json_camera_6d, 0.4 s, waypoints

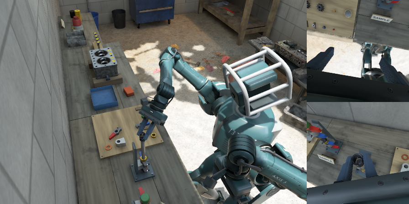R -44 139 1048, -46 89 6, -76 -42 50, 25. L 213 274 738, 0 76 65, -29 -62 73, 110. Base. Camera 1844, 0 -76 -65
{"right": {"position": [-0.044, 0.139, 1.048], "rotation": [-0.468, -0.188, -0.864, -0.756, -0.421, 0.501], "gripper": 0.025}, "left": {"position": [0.213, 0.274, 0.738], "rotation": [-0.957, 0.188, -0.218, -0.288, -0.622, 0.728], "gripper": 0.110}, "base": [0.000, 0.000, 0.000]}

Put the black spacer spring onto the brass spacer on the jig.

{"right": {"position": [-0.044, 0.192, 1.094], "rotation": [-0.469, -0.188, -0.863, -0.756, -0.420, 0.502], "gripper": 0.014}, "left": {"position": [0.214, 0.274, 0.738], "rotation": [-0.958, 0.188, -0.218, -0.288, -0.623, 0.727], "gripper": 0.110}, "base": [0.000, 0.000, 0.000]}
